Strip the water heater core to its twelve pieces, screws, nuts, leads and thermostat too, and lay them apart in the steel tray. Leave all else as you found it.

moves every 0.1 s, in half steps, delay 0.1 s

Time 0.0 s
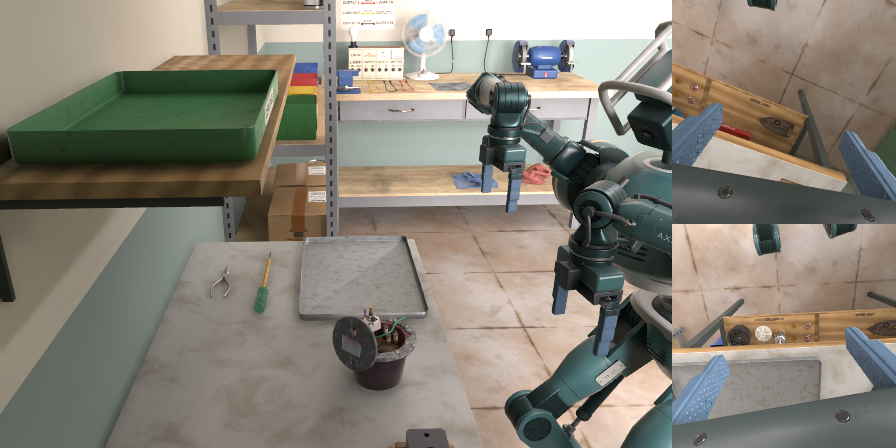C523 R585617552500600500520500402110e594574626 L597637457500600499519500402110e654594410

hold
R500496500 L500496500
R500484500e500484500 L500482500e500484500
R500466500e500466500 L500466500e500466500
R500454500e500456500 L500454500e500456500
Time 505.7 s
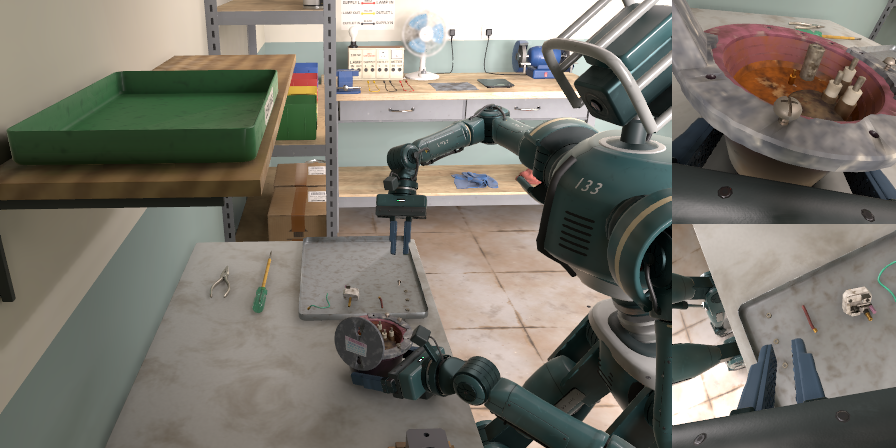C523 R534647550493589455402503521016e589591625 L516671485426529561564501577097e616665407

R482468402529514491500e367448428
R481476398529514491500
R482484395529514491500
R482488395527514493500
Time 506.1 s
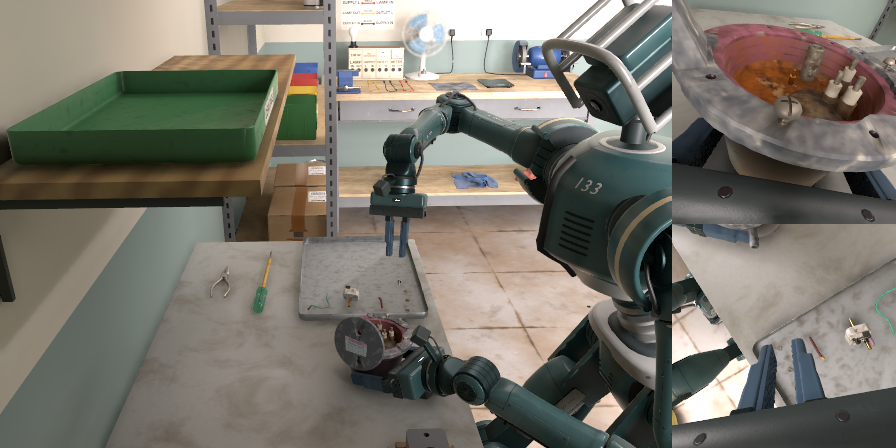C523 R529640528496597478405503532016e560579605 L516671485426529561564501577097e616665407

R483492401525512494500
R484498411521510495500
R487506423517508496500
R489514439512506497500
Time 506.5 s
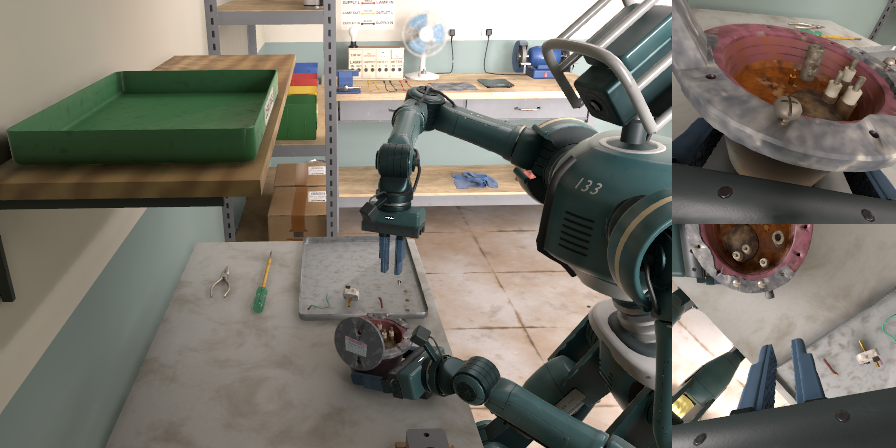C523 R526639509499600495409501540016e547574584 L516671485426529561564501577097e616665407

R492516451
R493516465
R496514476e494500477
R497508488
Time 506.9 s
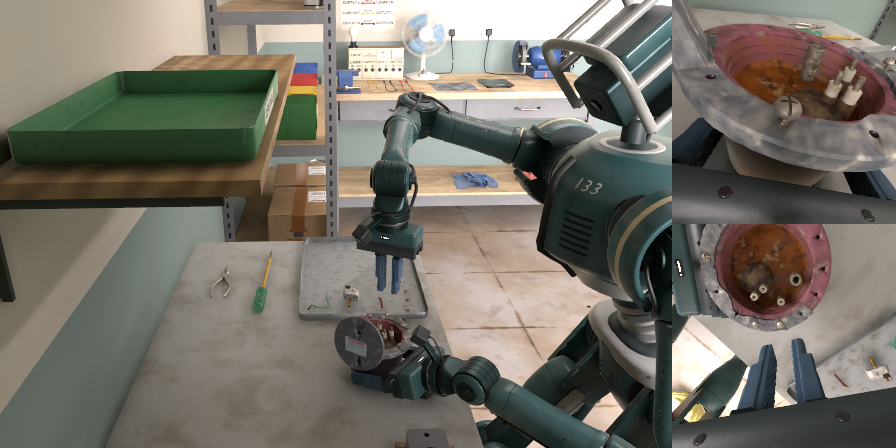C523 R524642498501600501410500543016e542575570 L516671485426529561564501577097e616665407

hold
hold
R500516500
R500534500
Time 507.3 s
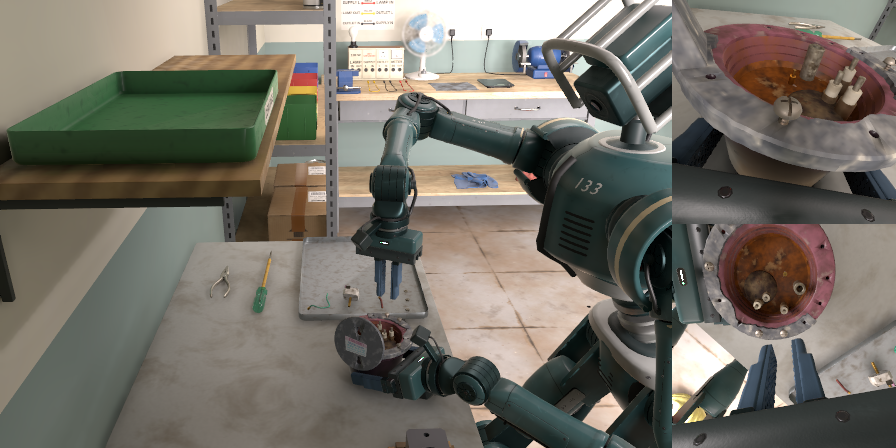C523 R524643496500600500410500543016e541575569 L516671485426529561564501577097e616665407

R500540500498500500500
R502540500
R500532500
R500520500
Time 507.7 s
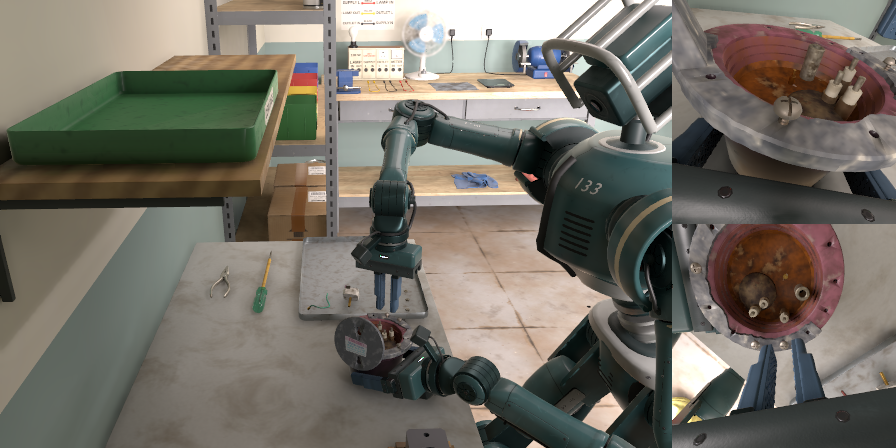C523 R524651496500600499410500543016e541579569 L516671485426529561564501577097e616665407

R500510500
hold
hold
hold
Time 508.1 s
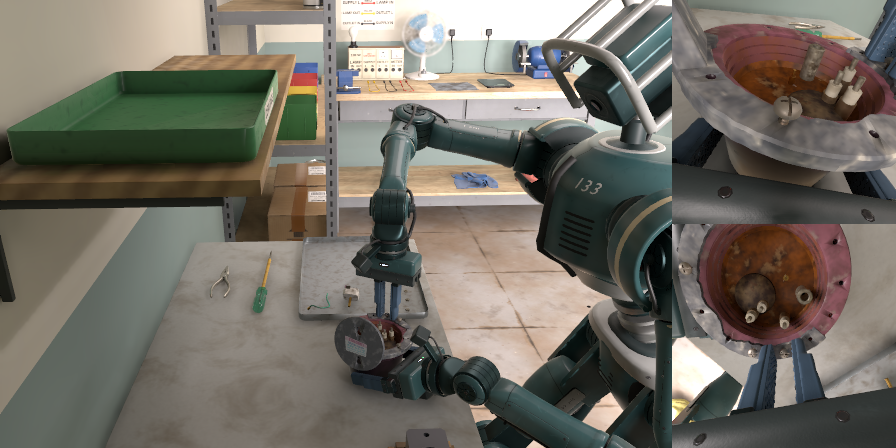C523 R524654496500600499410500543016e540580568 L516671485426529561564501577097e616665407

R500498500500500500484
hold
hold
hold
R500500500
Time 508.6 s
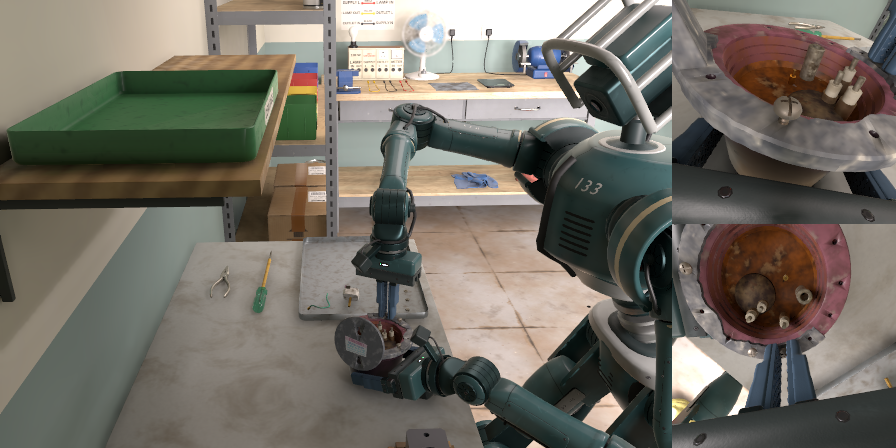C523 R524654496500600499410500543007e540580568 L516671485426529561564501577097e616665407

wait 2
R500490500
R500482500
R500474500
R500470502
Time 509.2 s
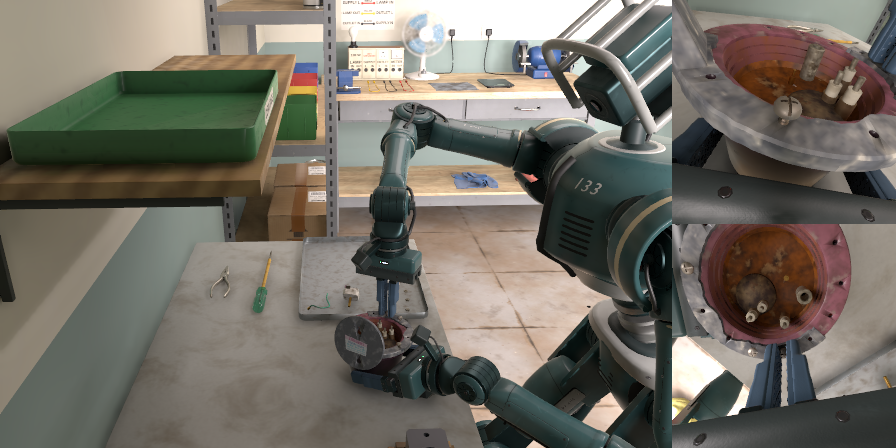C523 R524652496500600499410501543007e540580568 L516670485426528562564499577097e616665407

R500468502
R502478500
R500488500
hold
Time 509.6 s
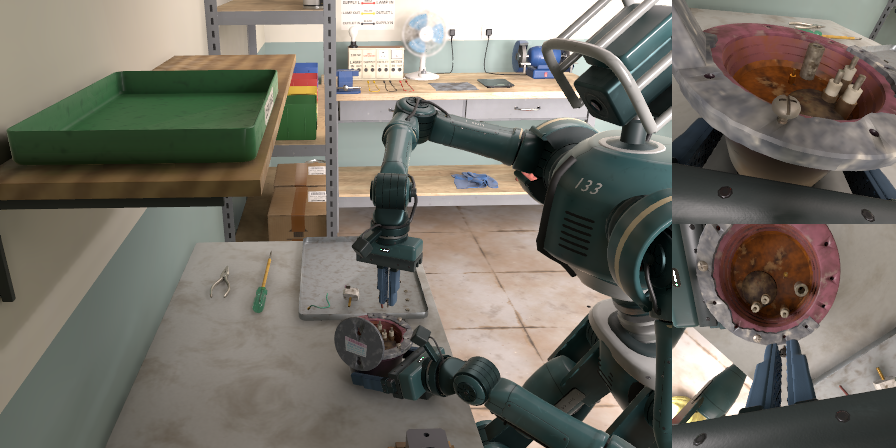C523 R524646497500600499410500543007e541577569 L516671485426529561564501577097e617665407

hold
hold
R500498518494498501500
R501496539489494505500
R501492564481490507500
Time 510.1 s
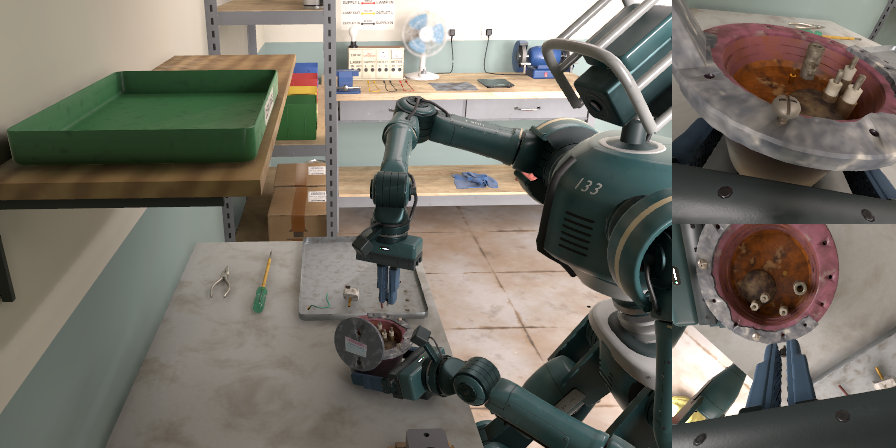C523 R524646498500600498409501542007e542577572 L516671484426529561564500577097e617665407

R504492581475488506500
R504496598467486506500e579528643
R506502608463484509500
R507514610463482509500
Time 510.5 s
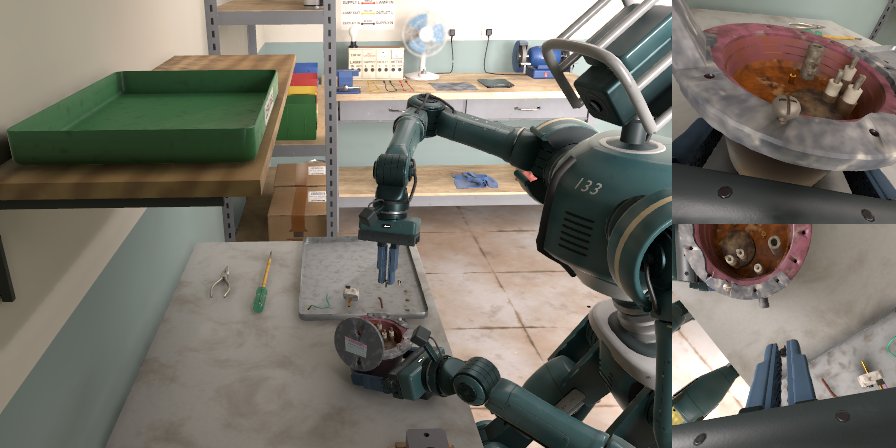C523 R524645515495598478406503534007e554581597 L516671484426529561564501577097e617665407

R504526606465484509500
R503536604467486508500
R503544602468486510500
R504548598469486510500
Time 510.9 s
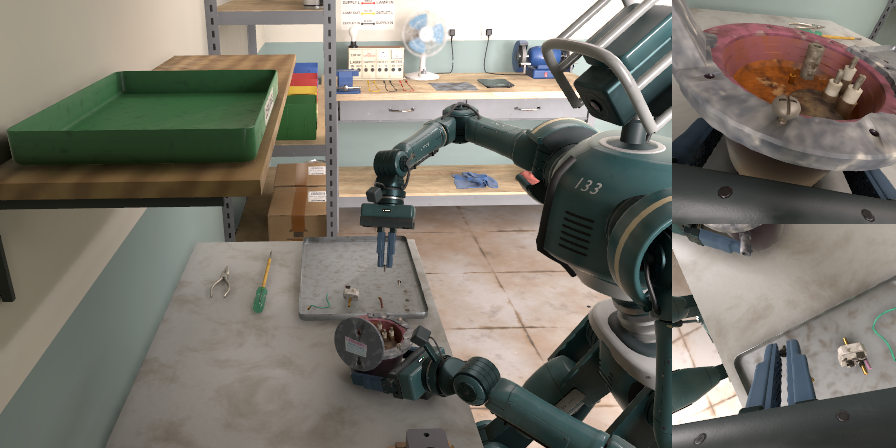C523 R526650539493587452402504521007e580592621 L516671484426529561564501577097e617665407

R504550590471486509500
R501552572475486508500
R501554555479488507500
R502554532
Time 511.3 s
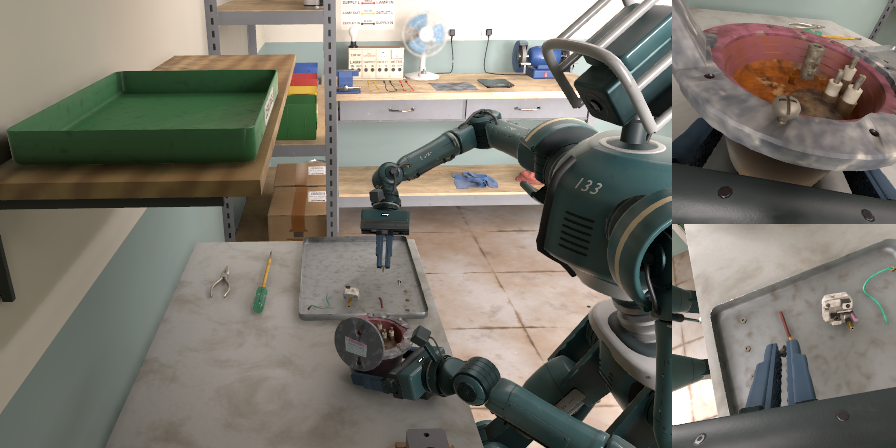C523 R527661559493574433401501511007e595597627 L516671484426529561564501577097e617665407

R501550514
R499538502500500500500
R500526500
hold
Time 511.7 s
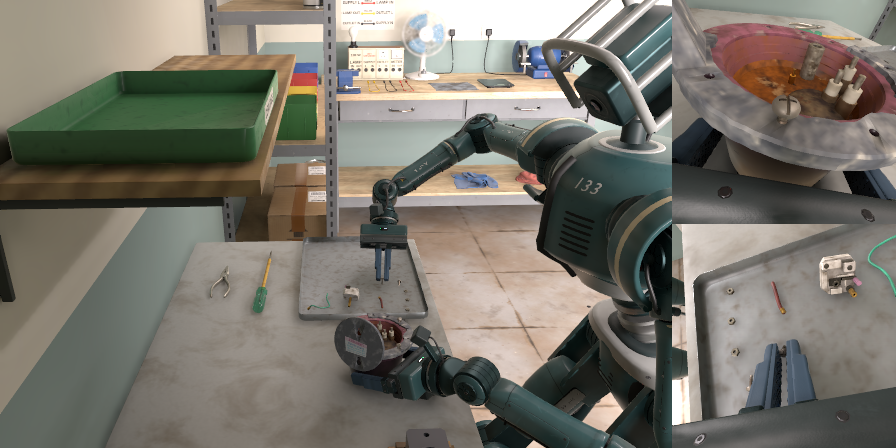C523 R527672563494571429400500508007e594599626 L516671485426529561564501577097e617665407

R500502500
hold
hold
R500500500500500500510
R500500500498500500509
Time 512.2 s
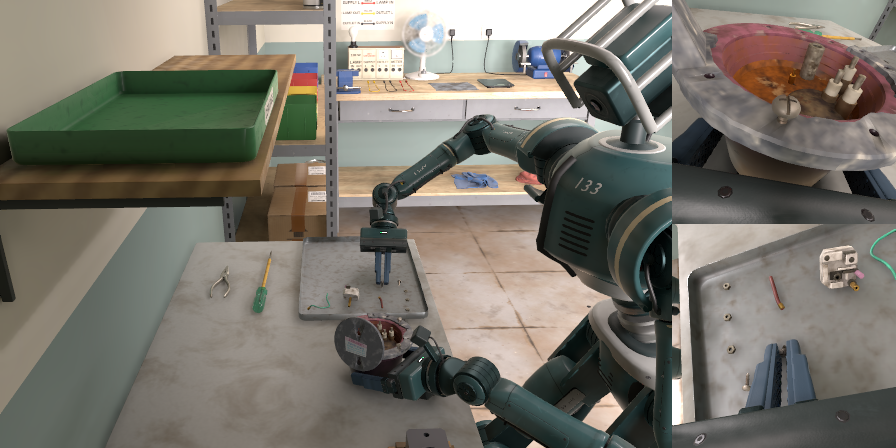C523 R527673564494571429400500508007e593600626 L516671485426529561564501577097e617665407

hold
hold
hold
hold
R500480502
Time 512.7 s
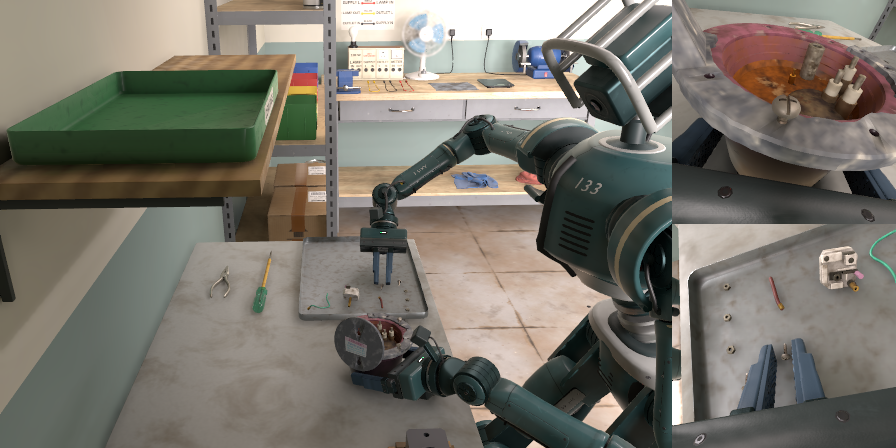C523 R527673564494570429400500508016e593600626 L516671485426529561564501577097e617665407

R502460500502502500500
R503442487511510495500
R502430468520518489500
R500422452525526485500
